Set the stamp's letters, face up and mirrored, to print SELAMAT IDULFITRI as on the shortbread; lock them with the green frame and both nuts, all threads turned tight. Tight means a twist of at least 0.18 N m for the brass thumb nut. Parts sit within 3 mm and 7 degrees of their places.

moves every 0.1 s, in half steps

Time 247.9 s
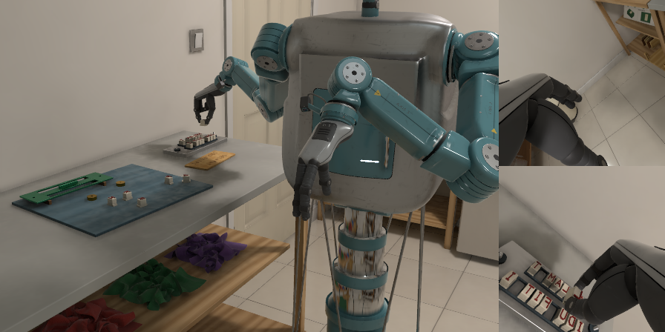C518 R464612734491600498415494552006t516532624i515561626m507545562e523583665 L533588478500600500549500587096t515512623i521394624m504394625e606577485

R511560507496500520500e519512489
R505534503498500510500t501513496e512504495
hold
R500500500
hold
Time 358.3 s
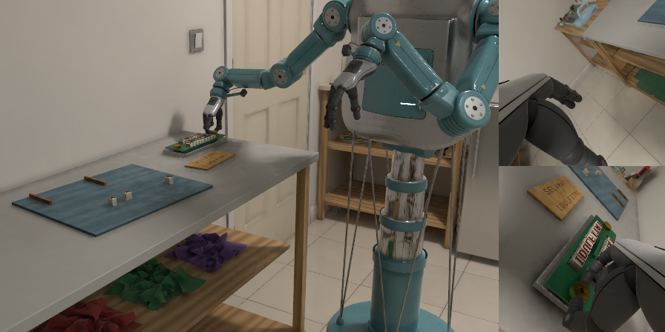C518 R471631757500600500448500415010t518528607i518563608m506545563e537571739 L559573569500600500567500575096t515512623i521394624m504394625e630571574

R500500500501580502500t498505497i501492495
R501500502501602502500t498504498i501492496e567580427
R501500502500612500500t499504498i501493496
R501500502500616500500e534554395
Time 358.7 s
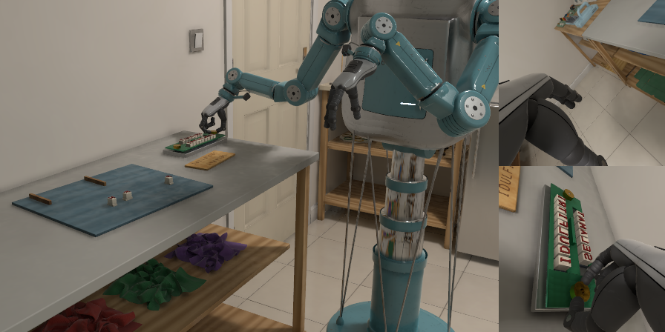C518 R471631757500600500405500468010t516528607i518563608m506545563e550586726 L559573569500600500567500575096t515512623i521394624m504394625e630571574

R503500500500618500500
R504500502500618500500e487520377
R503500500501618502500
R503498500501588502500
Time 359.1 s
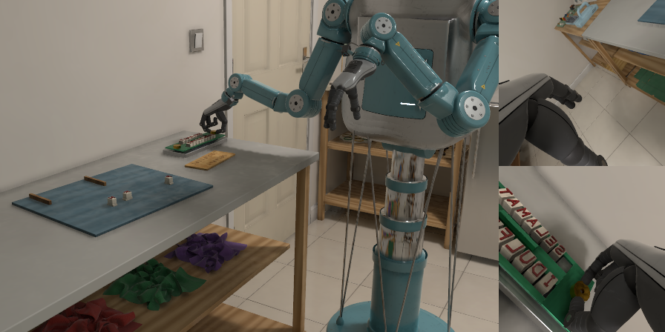C518 R472631757500600500410500543010t516529607i518563608m506545563e548591700 L559573569500600500567500575096t515512623i521394624m504394625e630571574

R503498500502540499500
hold
hold
R502498499500504500500
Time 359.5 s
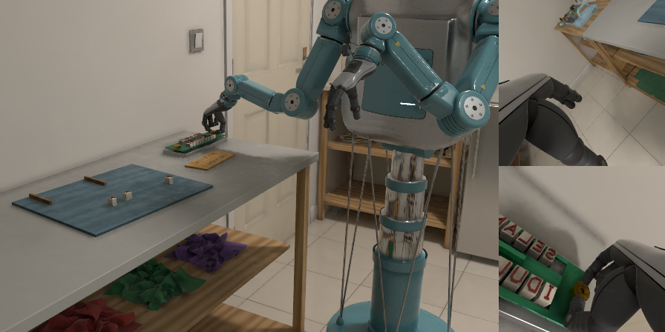C518 R472631757500600500425500567010t516529607i518564608m506545563e545590695 L559573569500600500567500575096t515512623i521394624m504394625e630571574

R502496499500524500500t500502499i501496498
R502494499500534500500t500499500i500499500
R500494497500484500500i500501500
R499496498500422500500t500498500i500502500
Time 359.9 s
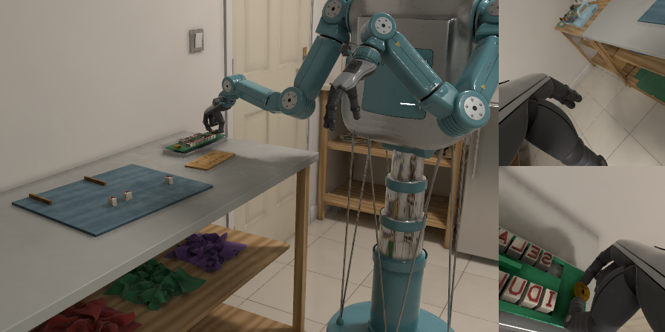C518 R472630757500600500430500572012t516528607i517565609m506545563e544589693 L559573569500600500567500575096t515512623i521394624m504394625e630571574

R500500500500390500500t500498500i500502499
R500502500500380500500e537500624
R499500498500378500500
R497500500500380500500m500500501e489462620
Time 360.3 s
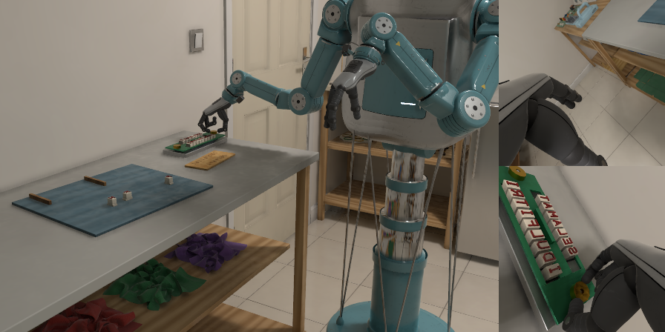C518 R472630757500600501400500496015t516526607i517567608m506545563e552590718 L559573569500600500567500575096t515512623i521394624m504394625e630571574

R499500498497382500500m500499505
R499498498497388500500t501501500m500500506
R500496500498428501500t501501499m500500506
Rm500499505
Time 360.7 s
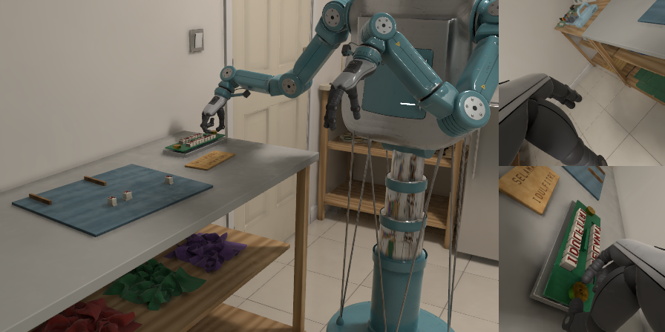C518 R471630757500600501429500430014t517527607i517567608m506544569e544578736 L559573569500600500567500575096t515512623i521394624m504394625e630571574

Rm500499504
Rm500499503
R498500501500496500500t500502500i500497500m500500503
R498502501500474500500t500501500i500499500m500500502
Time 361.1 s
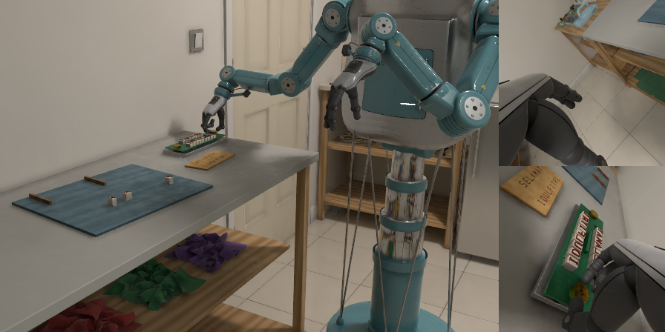C518 R471630756500600500430500428012t517527606i517566608m506543573e543578737 L559573569500600500567500575096t515512623i521394624m504394625e630571574

R498500501499462498500t500504499i500496498m500500499
R498500501499510498500m500500497
R498500501500572500500t500504499e549560453
R503502500500604500500t500505499i500497500m500500497
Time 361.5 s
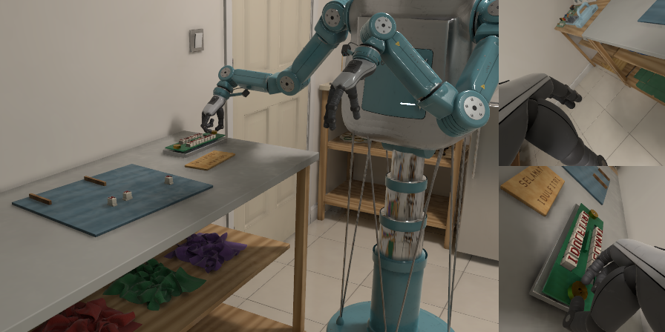C518 R471630757500600500431500428010t517528606i518564607m507543572e544579735 L559573569500600500567500575096t515512623i521394624m504394625e630571574

R503502500500616500500t501505498m500500497e552570403
R502502499500620500500t502506498i501495499m500500497
R502502499500620500500t502507497i501494498m500500497e509538382
R500502497500618500500t502508497m500500497
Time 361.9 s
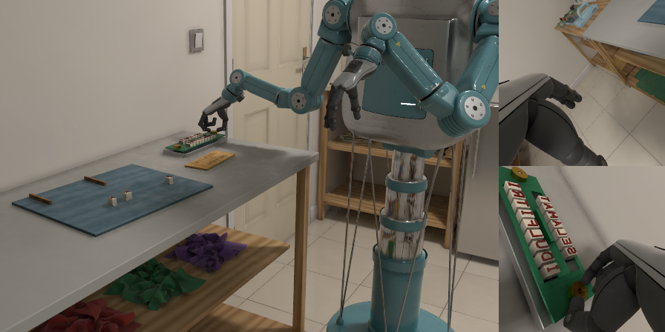C518 R472630757501600500401501515010t517529607i518564607m507543568e551591714 L559573569500600500567500575096t515512623i521394624m504394625e630571574

R500502497501616502500
R500502497501580502500t502509496i501493497m500501498
R497502497501534502500
R499502498i501492497m500501498
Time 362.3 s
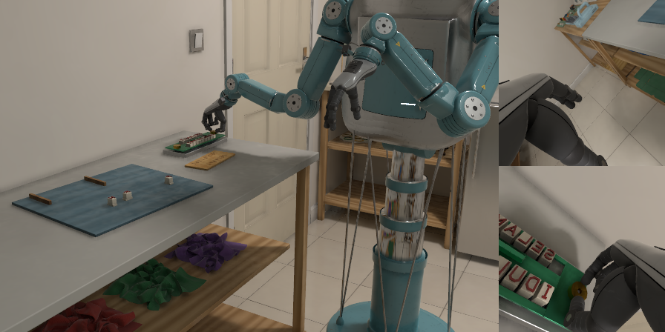C518 R472630757500600500424500565010t516529607i518564607m507544566e546591697 L559573569500600500567500575096t515512623i521394624m504394625e630571574

hold
R497502497500502500500t502508497i501493498m500501498
R497502497499522498500t501503499i501497499m499500500
R497502497499540498500t500499500i500501500m500500501e468482459
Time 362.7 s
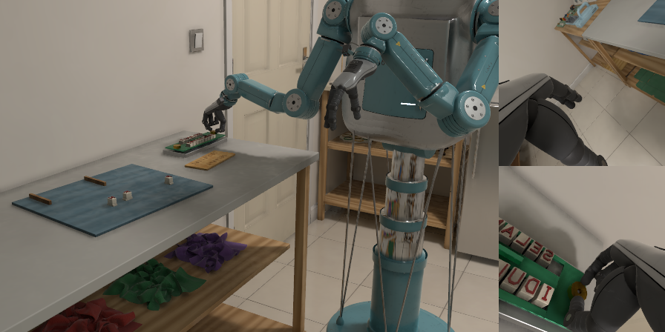C518 R472630757500600500429500570010t517529607i518564608m506545564e545590695 L559573569500600500567500575096t515512623i521394624m504394625e630571574

R497504497500498500500
R496504498500432500500t500498500i500503500
R501502504500394500500i500502500
R501500504498384501500
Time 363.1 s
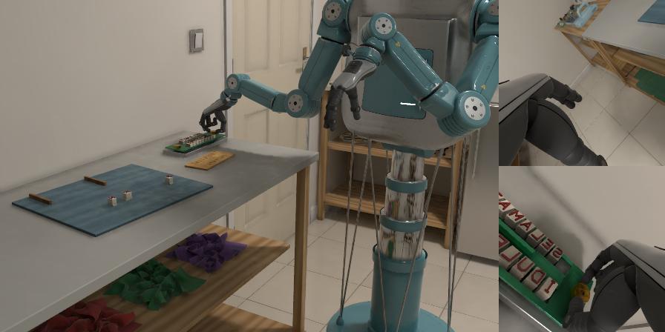C518 R471630757501600500409501542013t517527607i518566608m507545565e549591705 L559573569500600500567500575096t515512623i521394624m504394625e630571574

R498498501498382501500t499499500e519482623
R499498498498382501500
R499498498498382501500t500500499m500499504
R500498500498384501500e446430594
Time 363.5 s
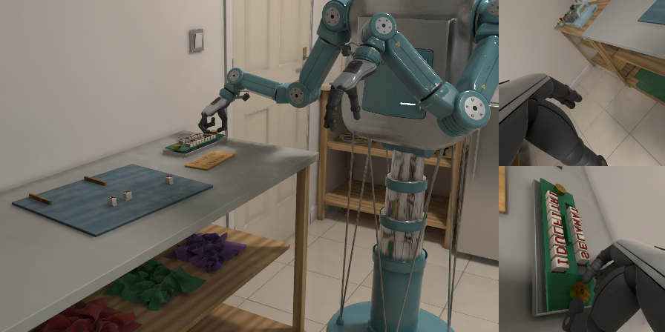C518 R471631757501600501409501458014t516526607i518566608m507544566e550584730 L559573569500600500567500575096t515512623i521394624m504394625e630571574

R500496500498420501500t501501500
R499496498498468501500m500500504
Rm500500504
Rm500500504
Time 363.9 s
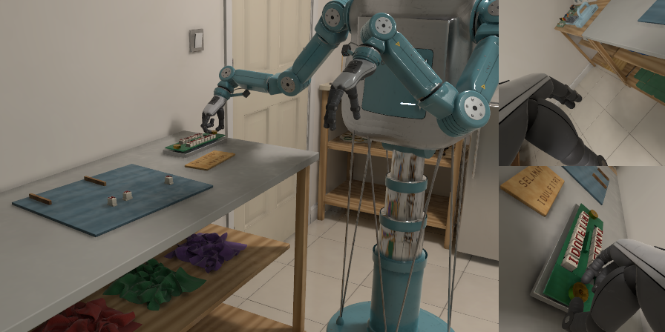C518 R471630757500600500430500428013t517527607i518566608m507544571e543577737 L559573569500600500567500575096t515512623i521394624m504394625e630571574

Rm500500503
hold
R500502500499492498500t500504500i500496500
R500502500499468498500t500502499i500498499
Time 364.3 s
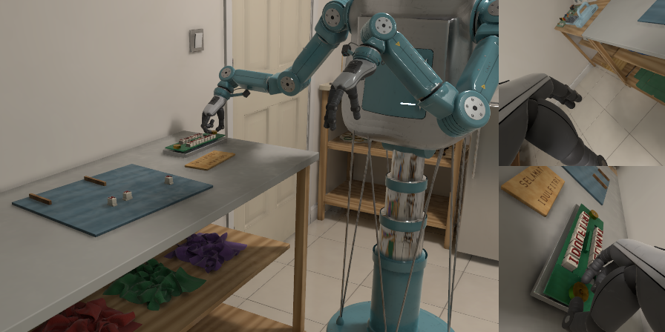C518 R471630757500600500430500428013t517527607i518566608m507544574e543577737 L559573569500600500567500575096t515512623i521394624m504394625e630571574

Rt500505498i500496498m500500498
R498500501500528500500t501508497i501494497m500500497
R498502501500580500500t501506498i501496498m500500497
R501502502500606500500i501496499m500500497e563576425
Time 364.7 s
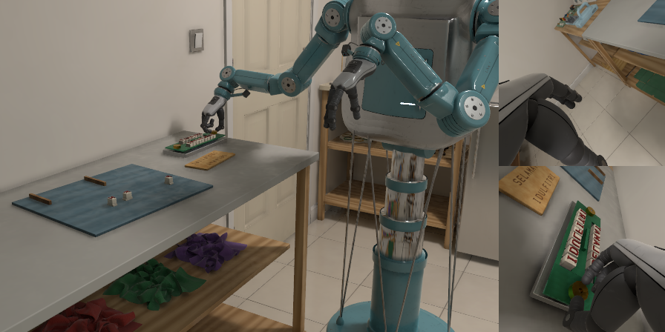C518 R471630757501600500421500439010t517529607i518564607m507544571e546580735 L559573569500600500567500575096t515512623i521394624m504394625e630571574

R502502499500614500500t501507497i501495498m500500497
R502502499500618500500t501508497i501494498m500500497e528552392
R502502499500620500500m500500497
R499502498500620500500m500500497
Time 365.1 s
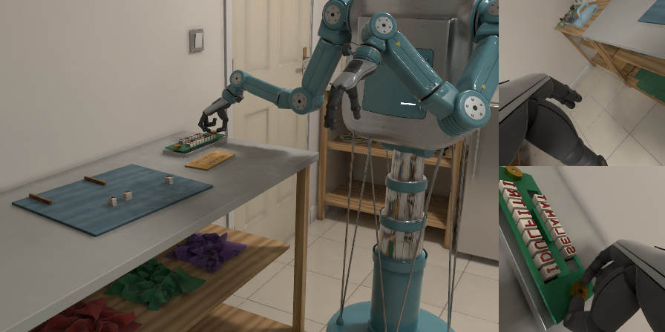C518 R472630757501600499402501519010t517529607i518564607m507544568e552591714 L559573569500600500567500575096t515512623i521394624m504394625e630571574

R499502498503610500500t501508496m500500497e460498382
R499500498503570500500
R499500498500528500500t502508496m500501497
hold
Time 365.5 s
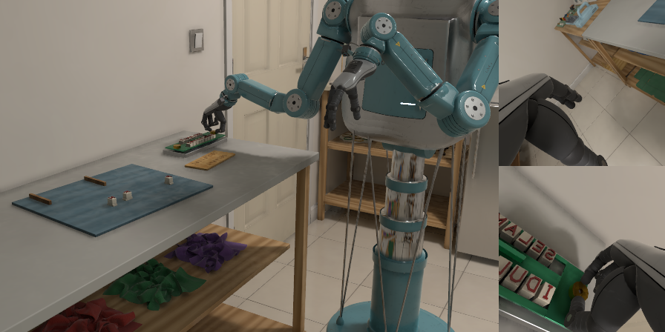C518 R472630757501600500425501566010t516529607i518564607m507544564e546590698 L559573569500600500567500575096t515512623i521394624m504394625e630571574

hold
R497502500500526500500t501506497i500495498
R497502500500538500500t500502499i500498499
R497502500500486500500t500499500i500501500m500500501
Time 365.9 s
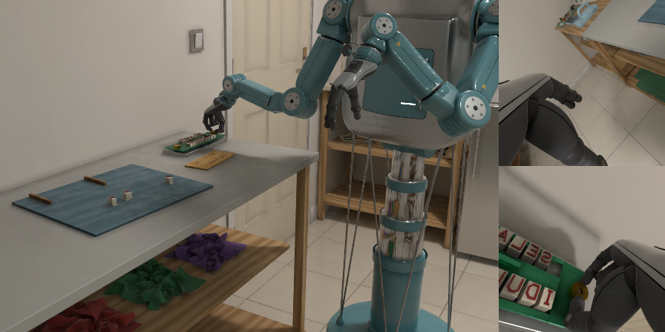C518 R472630757500600499436501576010t516529607i518564607m507545563e544589694 L559573569500600500567500575096t515512623i521394624m504394625e630571574

R497502500500422500500t500498500
R497502503500390500500i500502500
R498502501500382500500i500501500
R498500501498382501500e512476622
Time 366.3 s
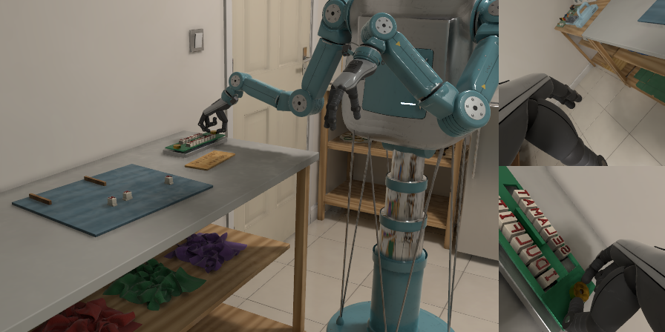C518 R471631757501600501402501517013t517527607i518566607m507545564e552591714 L559573569500600500567500575096t515512623i521394624m504394625e630571574

R498498501498382501500
R497498500498382501500
R497498500496390501500
R500496500496430501500
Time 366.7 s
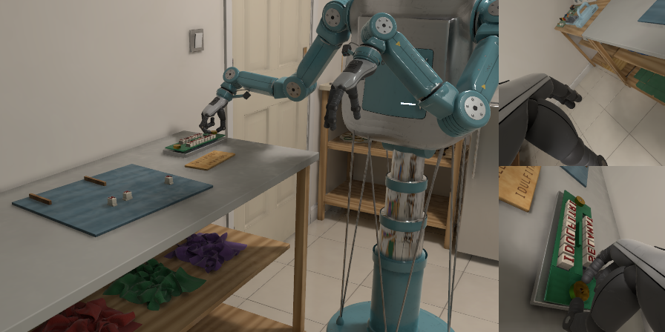C518 R471631757501600501416501445013t517527607i518566607m507545564e546579736 L559573569500600500567500575096t515512623i521394624m504394625e630571574

R500496500498474501500
Rm500499503
Rm500499506
R500500500500496500500t501503500i499498501m500499510
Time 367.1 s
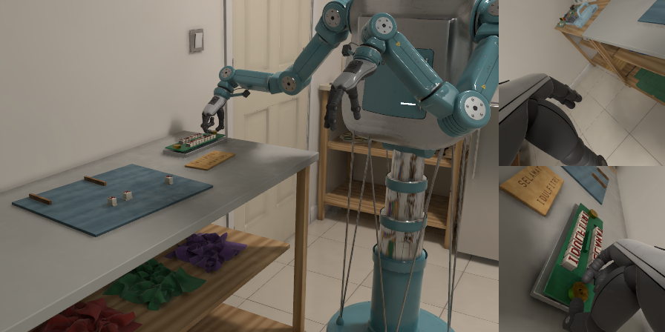C518 R471630757500600500430500429013t516527607i518566607m507544565e544577738 L559573569500600500567500575096t515512623i521394624m504394625e630571574

R500500500500476500500t501502499i499500500
R502500499500464500500t501504498i500497499m500500503
R500500500500510500500t501507497i501495497m500500497e507512489
R500500500500570500500t501509497i501493497e552562453
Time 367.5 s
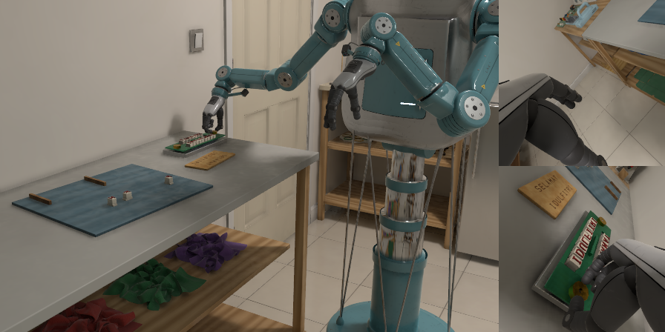C518 R471630757500600500441500420010t517529606i518565607m507543573e542575739 L559573569500600500567500575096t515512623i521394624m504394625e630571574

R502500499500604500500m500500497
R502500499500616500500i501493498m500500497
R502502499500620500500m500500497e535556394
R502502499500620500500t502509496m500500497
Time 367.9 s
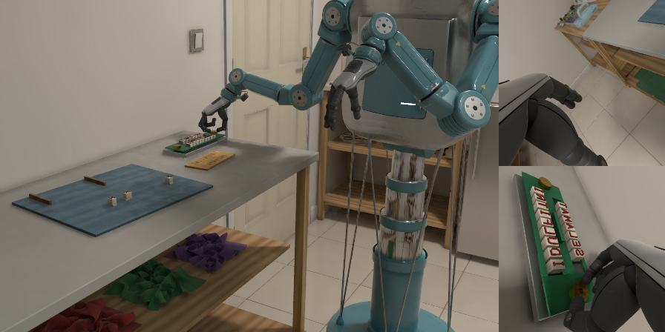C518 R472630757501600500400501493009t517529607i518564607m507543568e553589722 L559573569500600500567500575096t515512623i521394624m504394625e630571574

R502502499500620500500m500500497e483522375
R500502497501616502500
R500500497501580502500m500500497
R499500498501534502500
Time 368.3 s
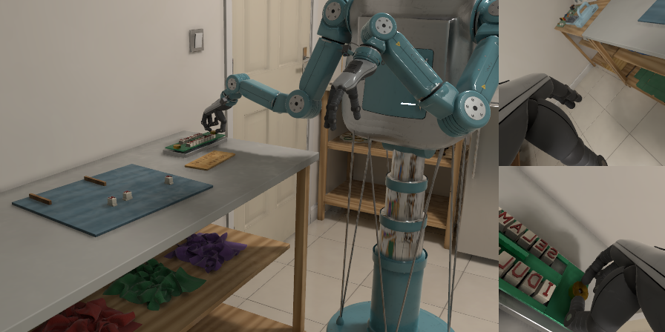C518 R472630757500600500423500564009t516529607i518564607m507543565e548591699 L559573569500600500567500575096t515512623i521394624m504394625e630571574

hold
Rm500501499
R499500498500502500500t502508497i501494498
R499502498500520500500t501503499i501498499
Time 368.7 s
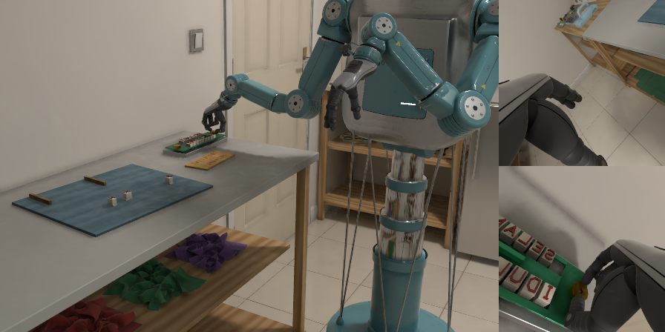C518 R472630757500600500426500567010t516529607i518564607m507544563e547591698 L559573569500600500567500575096t515512623i521394624m504394625e630571574

R499502498500540500500t500499500i500501500m500499501
R499502498499500498500
R497502500499432498500t500498500i499502500
R500502503500392500500
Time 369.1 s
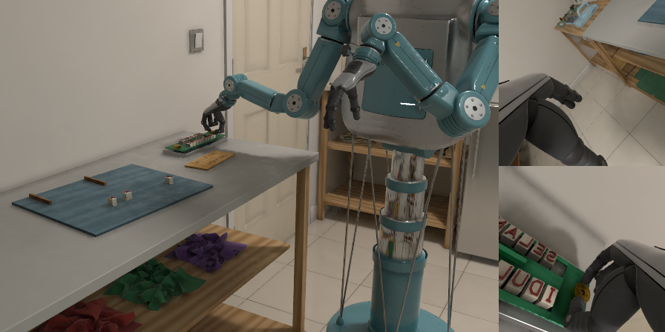C518 R471630756500600500427501568011t516529607i518565607m507543564e548591700 L559573569500600500567500575096t515512623i521394624m504394625e630571574

R501500504501384502500
R500498503498382501500e517478622
R497498500497382500500
R497498500498382501500m500500504
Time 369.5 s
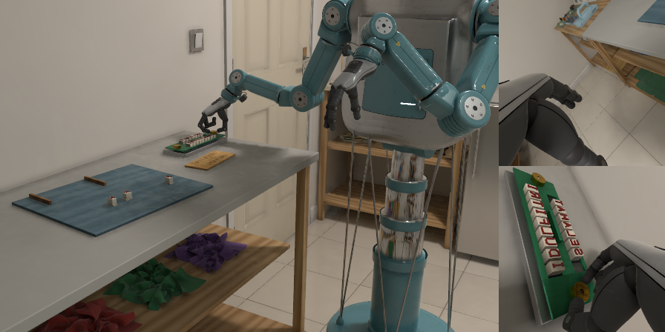C518 R471631757501600500402501478013t517527607i517566607m507543564e553587726 L559573569500600500567500575096t515512623i521394624m504394625e630571574

R500498500498384501500e443430588
R500496500498420501500
R497496500498468501500m500500504
Rt501500500m500500505
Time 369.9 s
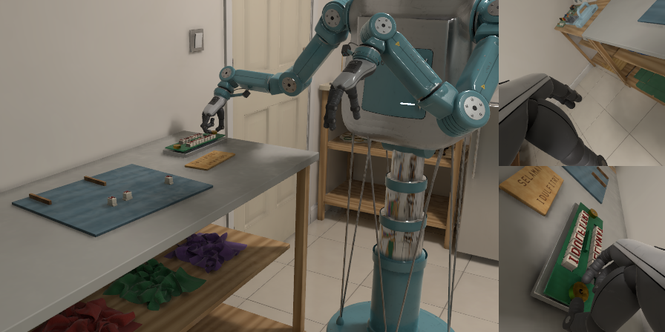C518 R471630757500600500430500429013t516527607i517566607m507543568e544577738 L559573569500600500567500575096t515512623i521394624m504394625e630571574

hold
R500500500500500500500t501502500i500499501m499501504
R500502500500480500500i500500501
R502502499499460498500t500504498i500497499m500500501
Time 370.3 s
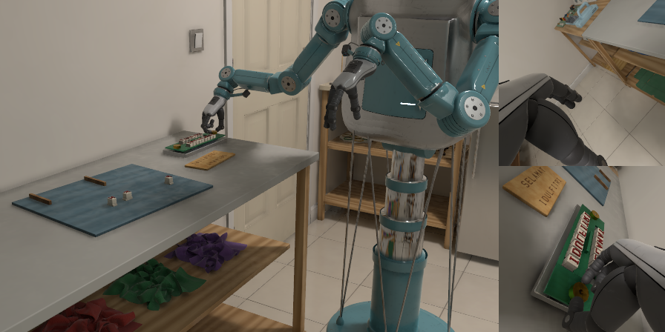C518 R471630757500600500434500425012t517528607i517566608m506543574e543576739 L559573569500600500567500575096t515512623i521394624m504394625e630571574

R500500500499500498500t500504498m500500498
R498500501500562500500t500505498i501496498m500500497
R503500500500600500500m500500497
R503500500500614500500t501505499i501496499m500500497e561572414
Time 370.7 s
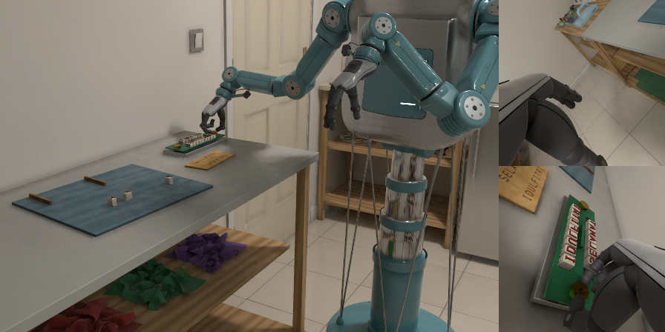C518 R471630757501600500414501448010t517529606i518565607m506543571e549582734 L559573569500600500567500575096t515512623i521394624m504394625e630571574

R502500499500618500500t502506498m500500497
R502500499501620502500i501494498m500500497e515546385
R502500499501620502500t502507498i501493498m500500497
R502500499500620500500t501508497i501493497m500500497
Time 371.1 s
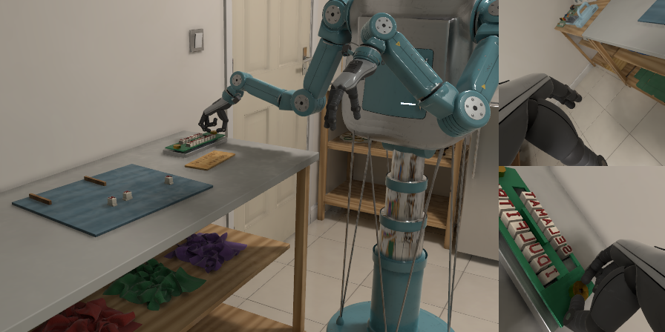C518 R472630757501600500405501532009t517530606i518565608m506544568e553592711 L559573569500600500567500575096t515512623i521394624m504394625e630571574

R499500498500590500500i501492497m500500497
R499500498501542502500t501509496
R500500500m500501498
hold
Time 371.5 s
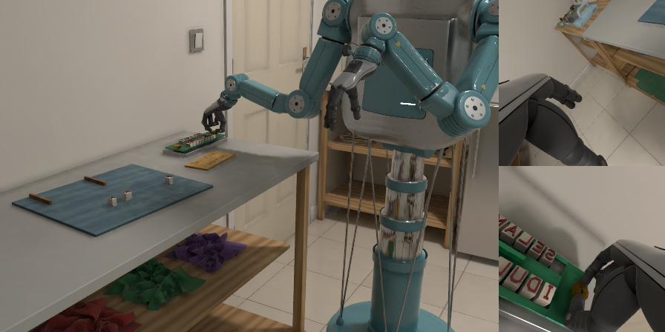C518 R472630757500600499425500566009t517530606i518565608m506544565e548591700 L559573569500600500567500575096t515512623i521394624m504394625e630571574

Rt502507497i501493497m500501498
R500500500502516499500t500504499i500497499m500500499
R500502500502540499500t499500500i501500500m500499501
R499502498500510500500t499499500i500501500
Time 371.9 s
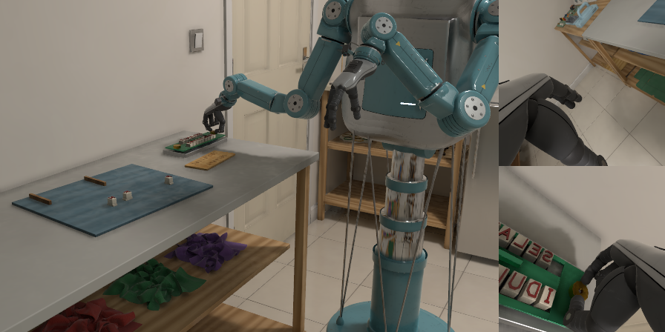C518 R472630757500600500435500576010t517530606i518565608m506544563e546590696 L559573569500600500567500575096t515512623i521394624m504394625e630571574

R498502501500444500500t500498500i500502500
R500502503499398498500
R500500503500384500500e540498618
R497500500498382501500t500499500
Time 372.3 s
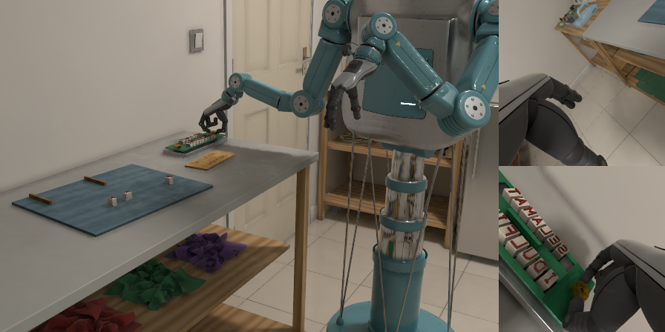C518 R472631757501600501404501526012t517528606i518567608m506544564e553592713 L559573569500600500567500575096t515512623i521394624m504394625e630571574

R499498498498382501500e497462616
R500498500497380500500m500500501
R497498500497382500500m500500503
R498496501497412503500
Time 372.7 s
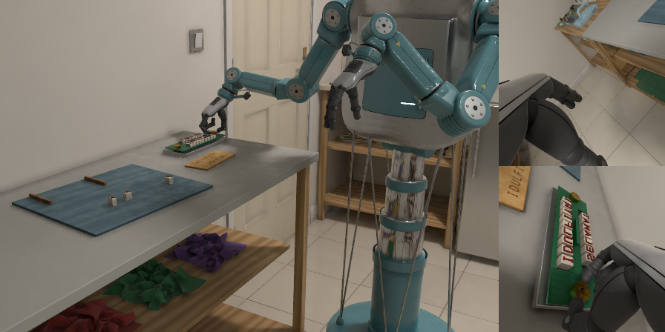C518 R471631757501600501418502443013t517527606i518567608m506544566e548580736 L559573569500600500567500575096t515512623i521394624m504394625e630571574

R500496500497460503500m500500504
R502498499498490501500m500500505
Ri499500500m500500505
R500500500i499499500m500500505
